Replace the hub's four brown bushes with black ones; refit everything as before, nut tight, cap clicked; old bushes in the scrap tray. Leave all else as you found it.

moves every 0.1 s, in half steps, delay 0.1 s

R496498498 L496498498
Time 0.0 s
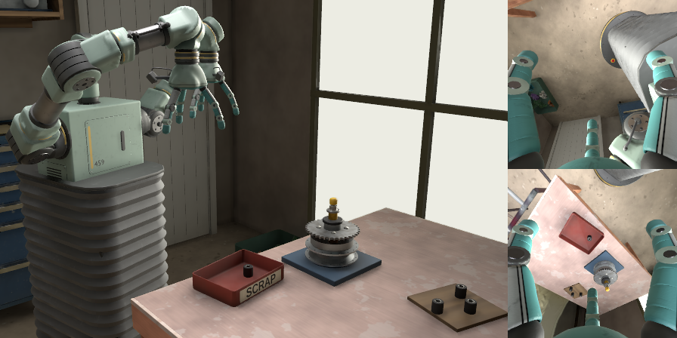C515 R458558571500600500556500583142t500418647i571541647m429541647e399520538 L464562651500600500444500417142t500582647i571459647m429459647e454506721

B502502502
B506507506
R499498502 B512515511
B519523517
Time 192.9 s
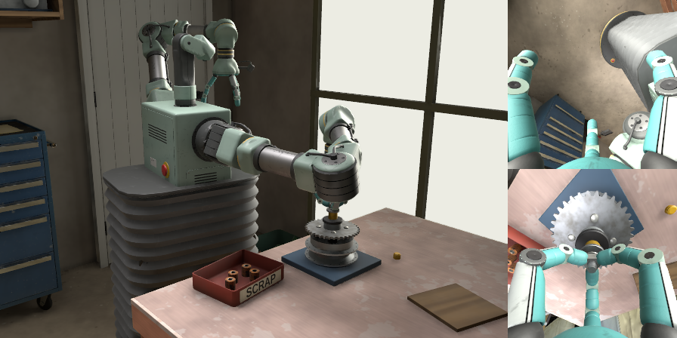C515 R553619585500600500581500442014t500485632i513507632m487507632e543578518 L474562716500600500552500414142t500582647i571459647m429459647e406507736

R499500502499632502500
R499500502500632500500i487493491m514493490
R500500500500632500500
R500500500498630499500
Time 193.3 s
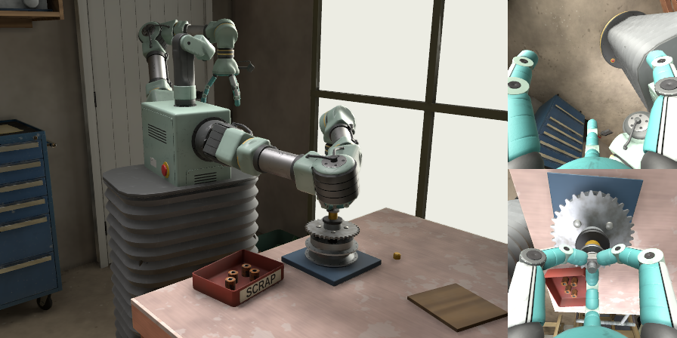C515 R553619585499600500514500401014t500485632i513507631m487507632e543579518 L474562716500600500551500414142t500582647i571459647m429459647e406507736

R500500500497632501500
R500500500500632500500
R500500500500632500500
R500500500500632500500
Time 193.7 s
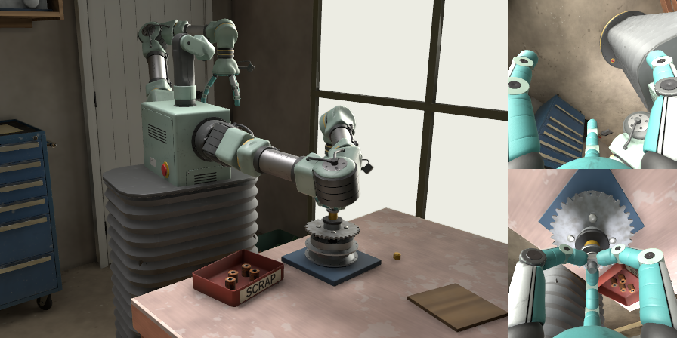C515 R553619585499600500439499421014t500485631i513507632m487507632e544581518 L474562716500600500552500414142t500582647i571459647m429459647e406507736

R500500500498632499500
R500500500498632499500
R500500500500632500500
R500500500500632500500
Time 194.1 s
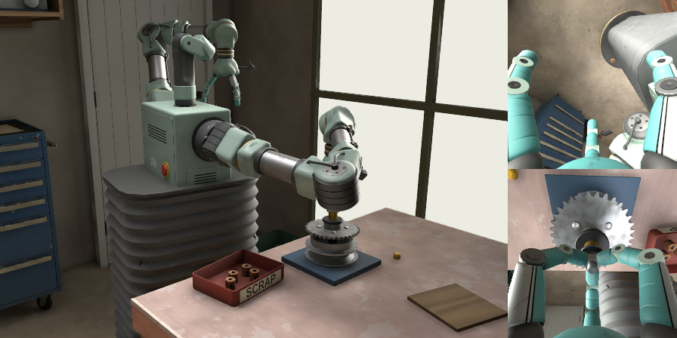C515 R553619585499600500401499490014t500485631i513507632m487507632e544583519 L474562716500600500552500414142t500582647i571459647m429459647e406507736

R500500500500632500500e502504505
R500500500500630500500
R500500500500630500500e501496503
R500500500499632502500
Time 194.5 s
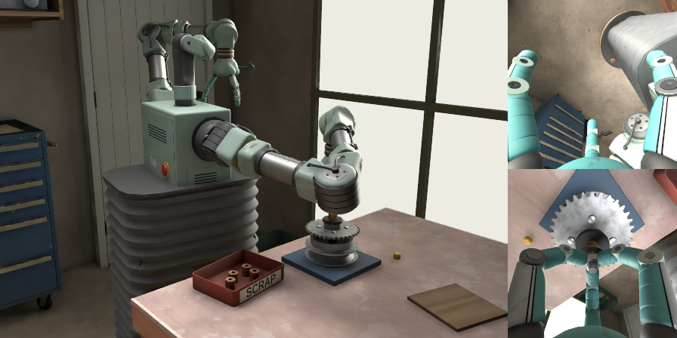C515 R553619585500600501424499564014t500485631i513507632m487507632e544585520 L474562716500600500552500414142t500582647i571459647m429459647e406507736

R500500500499632502500e503500503
R500500500500632500500e501498503
R498500499498624499500
R498500499500588500500
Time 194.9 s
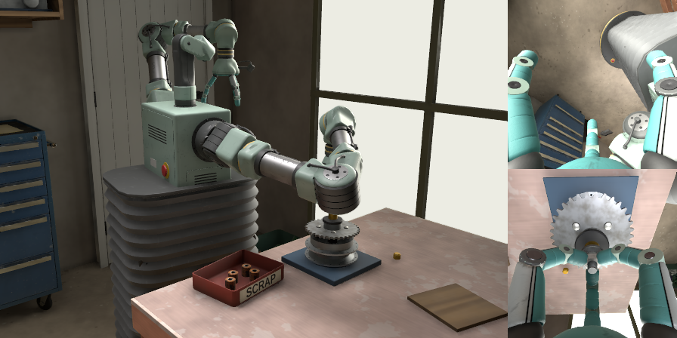C515 R553619585499600501493499600014t500485631i513507632m487507632e544585520 L474562716500600500552500414142t500582647i571459647m429459647e406507736

R498500499500544500500
hold
hold
hold
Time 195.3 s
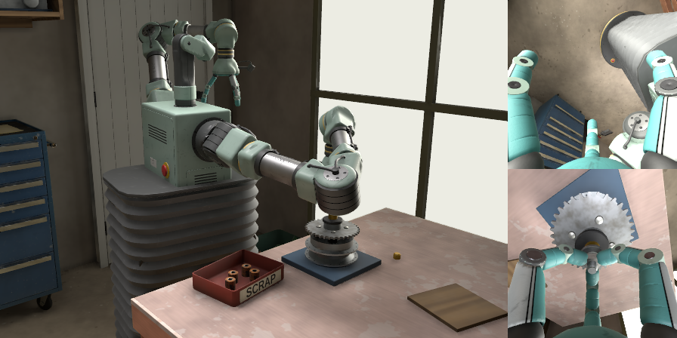C515 R553619585500600500532500595014t500485632i513507632m487507632e544585520 L474562716500600500552500414142t500582647i571459647m429459647e406507736

R498500499500504500500t500504498i493496496m507496496
R498500499500500500500t500499500i499500500m501500500
R498498499500462500500t500498500i501501500m499501500
R498498499500416500500t500497500i502501500m498501500
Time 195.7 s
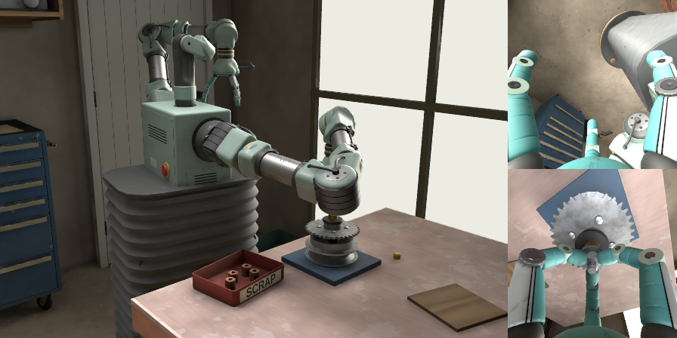C515 R553619585500600500532500595015t500484632i514507632m487508632e544585520 L474562716500600500552500414142t500582647i571459647m429459647e406507736

R498498499500382500500t500497500i503501500m498501500
R498498499500372500500
R498498499502370501500m499501500
R498498499503370499500t500501500i500500499m499501499
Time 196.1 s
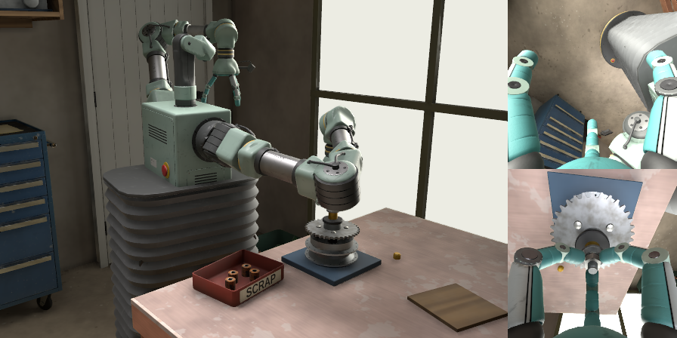C515 R553619585499600500464500593021t500481632i517509632m484509633e544583519 L474562716500600500552500414142t500582647i571459647m429459647e406507736

R498498499503370499500
R496498498501370498500t500500501i500501500m499501500
R496496498500370500500
R497496501500370500500
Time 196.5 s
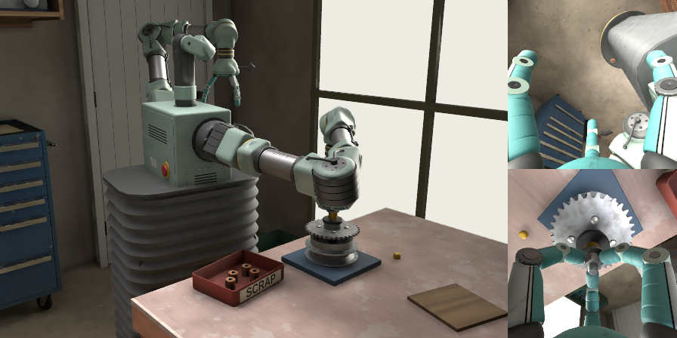C515 R553620585499600500408499539022t500481632i517509632m483510632e543580518 L474562716500600500552500414142t500582647i571459647m429459647e406507736

R497496501500370500500
R497498501503370499500
R498498499503370499500
R498498499503370499500t500499500i501500501
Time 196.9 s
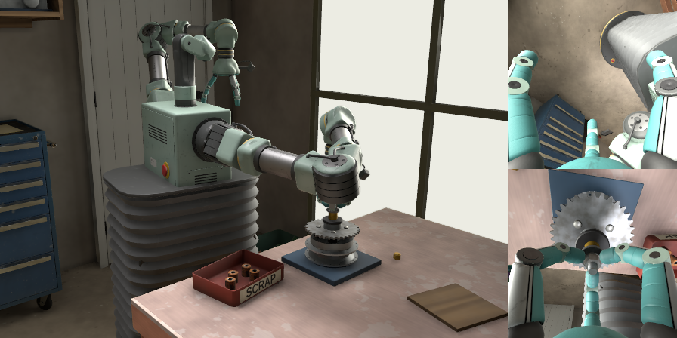C515 R553619585499600500408499461022t500481633i517510632m483510632e543579518 L474562716500600500552500414142t500582647i571459647m429459647e406507736

R498496499501370498500
R498496499500370500500
R497496501500370500500
R497498501500370500500
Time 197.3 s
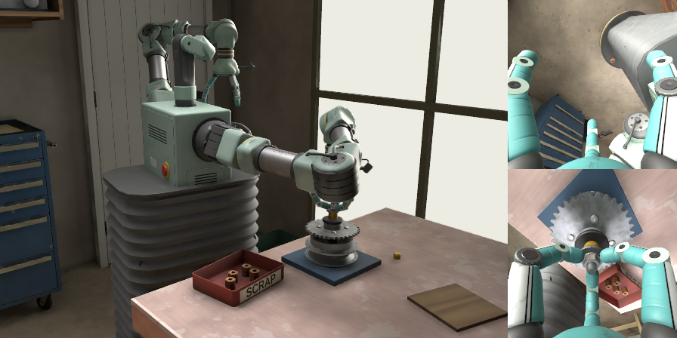C515 R553619584499600500464500407023t500480633i517510633m483510632e543577517 L474562716500600500552500414142t500582647i571459647m429459647e406507736

R497498501503370499500
R498498499503370499500
R496498498502370501500
R498496499500370500500
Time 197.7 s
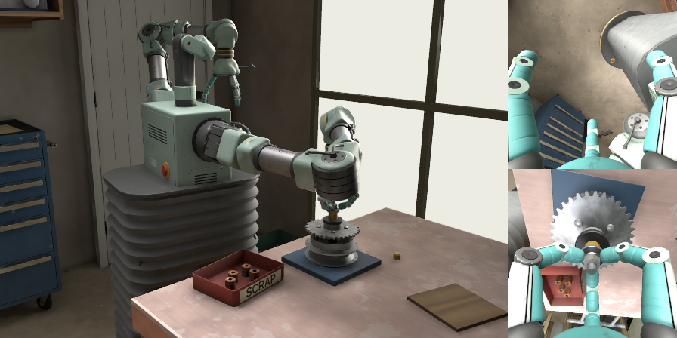C515 R553619585499600500542501409024t500480633i517510633m483510632e543577517 L474562716500600500552500414142t500582647i571459647m429459647e406507736

R498496499500370500500
R499496502501370498500
R497498501503370499500
R497498501501376498500t500505500i496498500m503498501
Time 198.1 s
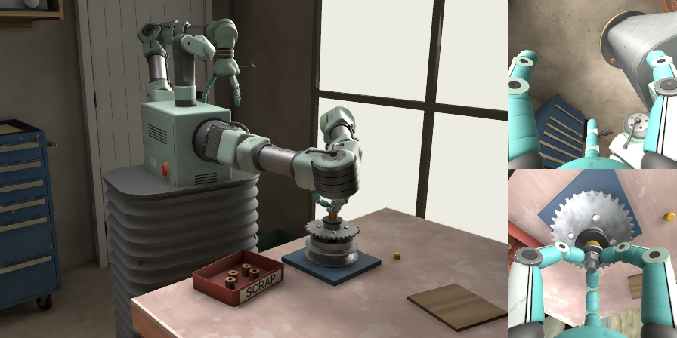C515 R554619585499600500595501467024t500480633i517510633m483510632e543576517 L474562716500600500552500414142t500582647i571459647m429459647e406507736

R496498498500408500500i495498500m504498501
R498498499498446499500t500505500i495498500m504497500
R498498499500482500500t500499500i498499500m505497500
R498498499500508500500t500500499i499499499m501499499
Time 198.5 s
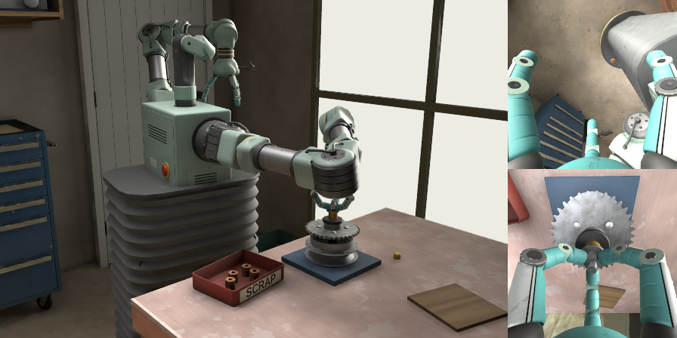C515 R553619585500600500598500519016t500484633i514509633m486508633e543575517 L474562716500600500552500414142t500582647i571459647m429459647e406507736

R498498499500550500500t500505496i494496495m506497495
R497498501500590500500t500509495i489493492m510495492
R497498501500618500500
R498496499501628498500
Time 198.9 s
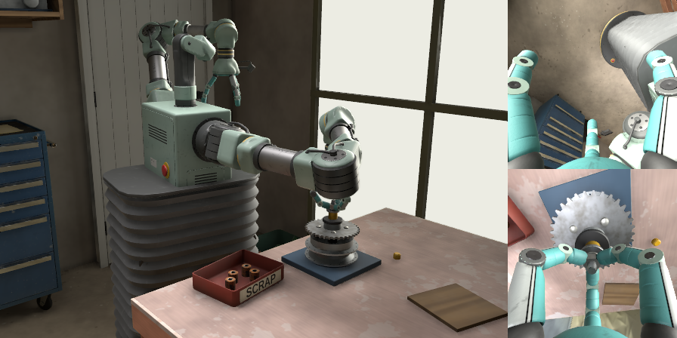C515 R553620585500600500599500485014t500484632i513507632m487507632e543576517 L474562716500600500552500414142t500582647i571459647m429459647e406507736

R498496499498630499500t500508495i489494492m511494492
R498496499498630499500t500509494i488493491m512493491
R497496501500630500500t500510493i486492489m513492490
R498496499501630498500t500510494i487492490
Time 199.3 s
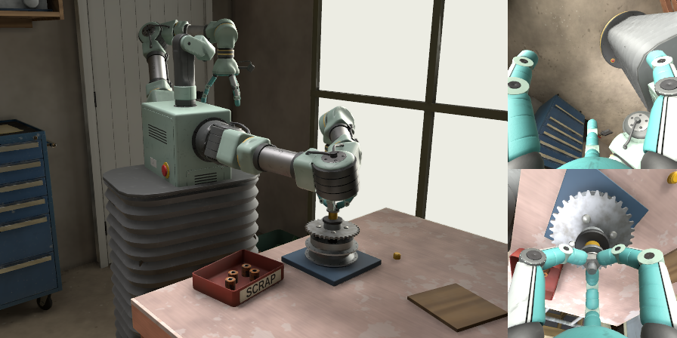C515 R553620585500600500558500419014t500484632i513508632m487507632e543577517 L474562716500600500552500414142t500582647i571459647m429459647e406507736

R498496499500630500500
R498496499500630500500
R497496501500630500500
R499496502500630500500
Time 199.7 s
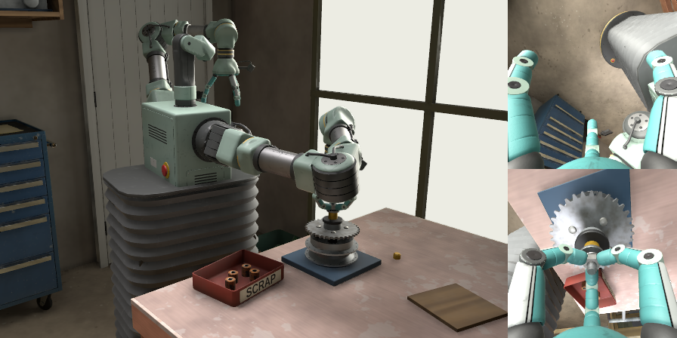C515 R553620585499600500482500402014t500485632i512508632m487507632e543578517 L474562716500600500552500414142t500582647i571459647m429459647e406507736

R500496500500630500500
R500496500500630500500
R500496500498630499500
R500496500498630499500e505502504
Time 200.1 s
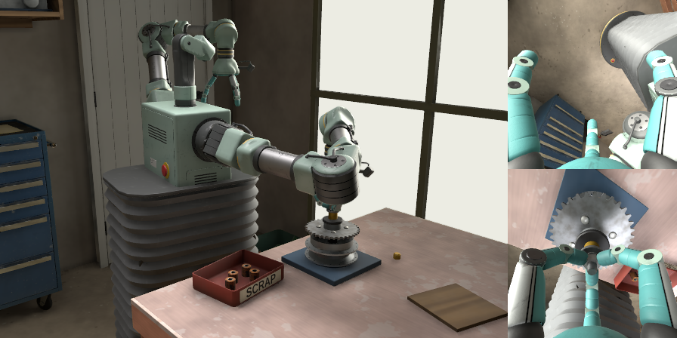C515 R553620585500600500417500445014t500485632i512508632m487507632e543579518 L474562716500600500552500414142t500582647i571459647m429459647e406507736

R500496500500630500500
R500496500500630500500
R498496499500630500500
R498496499500630500500
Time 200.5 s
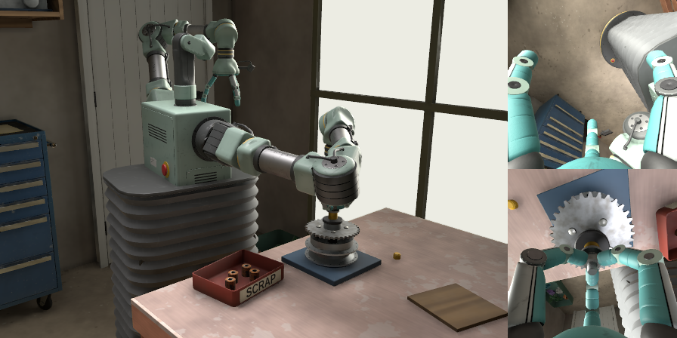C515 R553620585500600500402500521014t500485632i512508632m487507632e543579518 L474562716500600500551500414142t500582647i571459647m429459647e406506736

R498496499500630500500
R498496499500630500500i488490490
R498496499498630499500
R498496499498630499500
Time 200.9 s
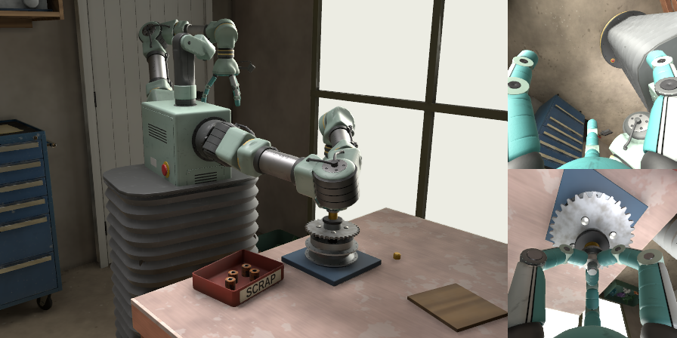C515 R553620585500600500447500585014t500485632i512508632m487507632e543581518 L474562716500600500552500414142t500582647i571459647m429459647e406507736

R498496499500630500500
R499496497500622500500
R499496497500586500500
hold
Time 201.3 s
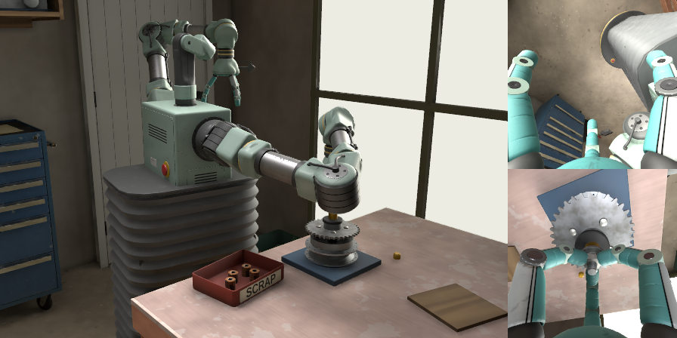C515 R553620585500600500521500598014t500485632i513508632m487507632e544584519 L474562716500600500552500414142t500582647i571459647m429459647e406507736

R498496499
hold
hold
R499496497500504500500t500506496i492493494m509496494
R497496497500500500500t500502499i497498498m503498498
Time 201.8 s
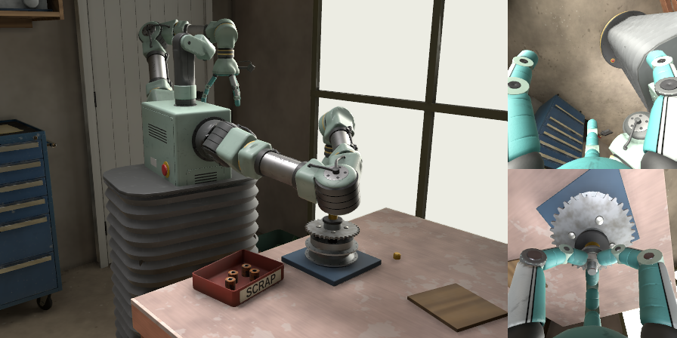C515 R553620585500600500532500595014t500485632i513508632m487507632e544585520 L474562716500600500552500414142t500582647i571459647m429459647e406507736

R497496497500462500500t500499500i501500500m499500500
R497496497500416500500t500498500i501501500m498501500
R499496497500382500500t500496500i502501500m497501500
R498498499500372500500i502501499m498502499
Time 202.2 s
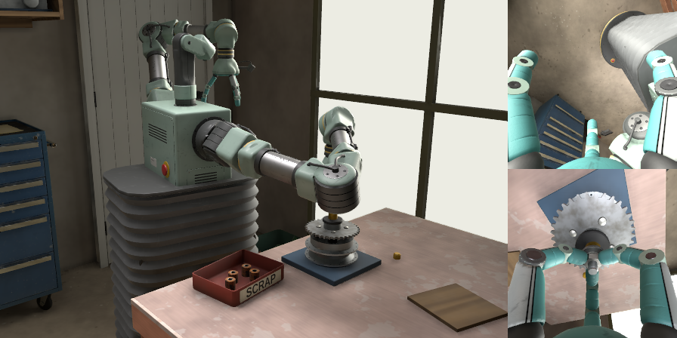C515 R553620585500600500512500599017t500484633i514509633m486508633e544584519 L474562716500600500552500414142t500582647i571459647m429459647e406507736

R498498499500370500500i502500499
R498498499502370501500m499501500
R496498500502370501500
R496498500500370500500
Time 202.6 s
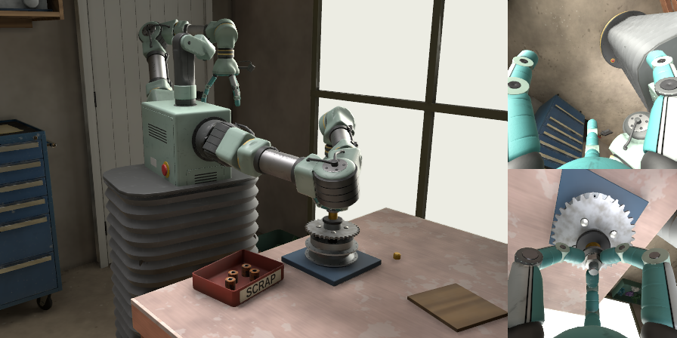C515 R554620584500600500438500578023t500480632i517510633m484510632e543581518 L474562716500600500551500414142t500582647i571459647m429459647e406507736

R497496501500370500500
R498496499500370500500
R498496499500370500500
R498498499500370500500
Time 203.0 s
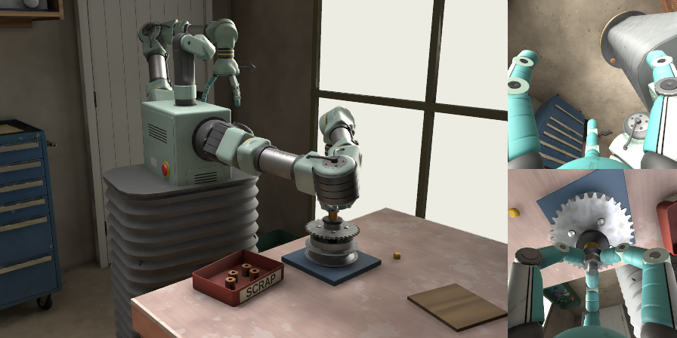C515 R553619584499600500400499510023t500480633i517510633m483510633e543579518 L474562716500600500552500414142t500582647i571459647m429459647e406507736

R497498501500370500500
R497498501502370501500
R497496501502370501500
R496496498500370500500
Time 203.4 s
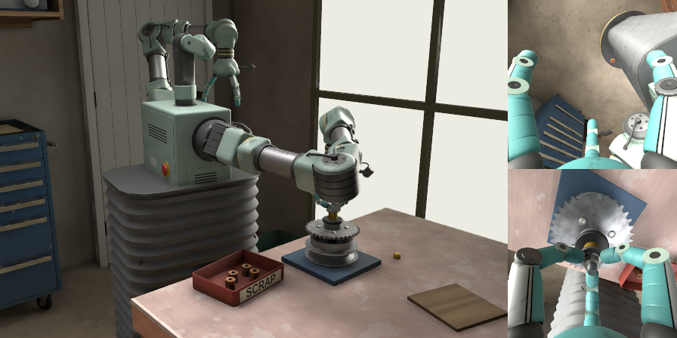C515 R553620584499600499424499435023t500480633i517510633m483510633e543578518 L474562716500600500552500414142t500582647i571459647m429459647e406507736

R498496499501370498500
R498498499500370500500
R498498499500370500500
R498498499500370500500
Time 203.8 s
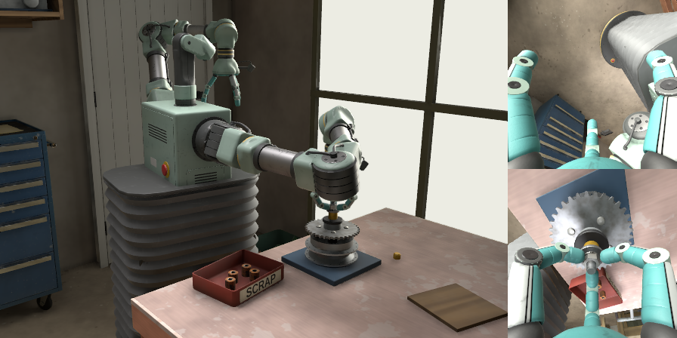C515 R553619584500600499494499400023t500480633i517510633m483510633e543577517 L474562716500600500552500414142t500582647i571459647m429459647e406507736

R497496501500370500500
R497496501500370500500
R497496501500370500500
R498498499502368501500
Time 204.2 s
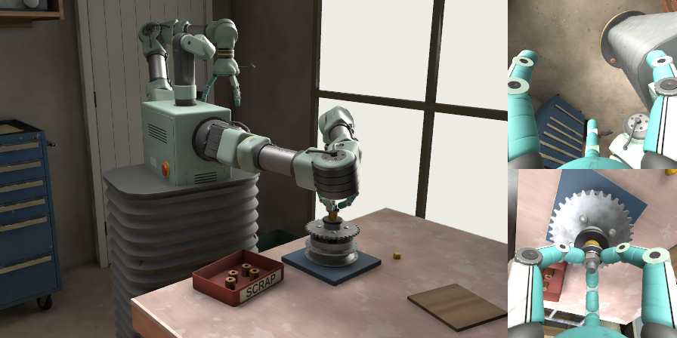C515 R553619584500600499567499426023t500480633i517510633m483510633e543576517 L474562716500600500552500414142t500582647i571459647m429459647e406507736

R496498498500368500500
R496498498500376500500t500505500i497498500m504498500
R497496501500410500500i496497500
R497496501500448500500t500505500i496497500m505498500
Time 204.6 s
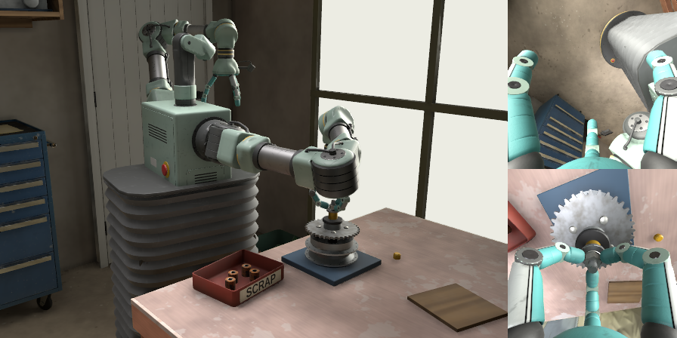C515 R553619584501600500600499497022t500481633i517510633m484509633e542575517 L474562716500600500552500414142t500582647i571459647m429459647e406507736

R498498499500482500500t500499500i501500500m505497500
R498498499500506500500t500500499i499499499m501499499
R498498499500550500500t500504497i493496495m506497495
R497498501500590500500t500508495i488493492m509495492
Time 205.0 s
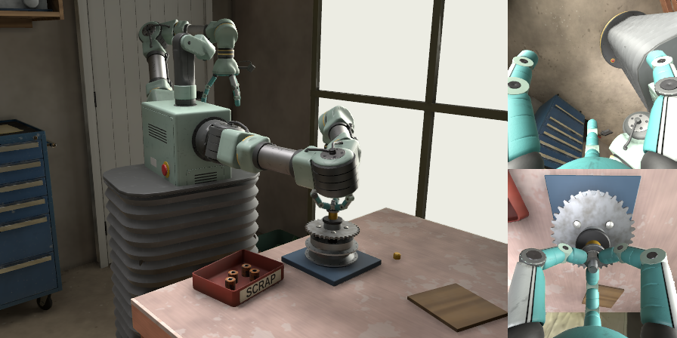C515 R553619584500600500598500518017t500483633i516509633m487507633e542575517 L474562716500600500552500414142t500582647i571459647m429459647e406507736

R497498501500618500500
R498496499500628500500
R498496499500630500500t500508495i489494492m510494493
R498496499500630500500t500509494i488493491m512494491
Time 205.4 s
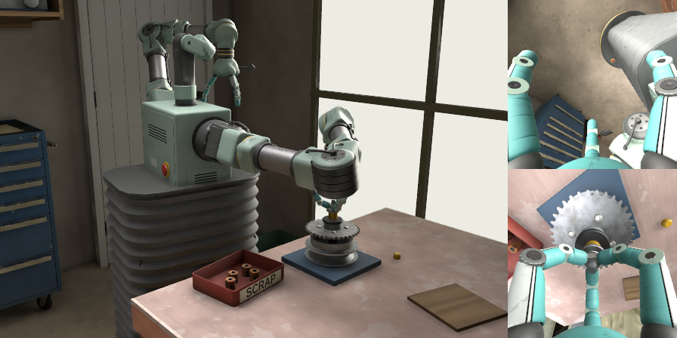C515 R553620584500600500590500457014t500484632i514508632m488507632e542576517 L474562716500600500552500414142t500582647i571459647m429459647e406507736

R498496499500630500500t500510494i487492490m513493491
R498496499500630500500
R500496500498630499500
R500496500498630499500
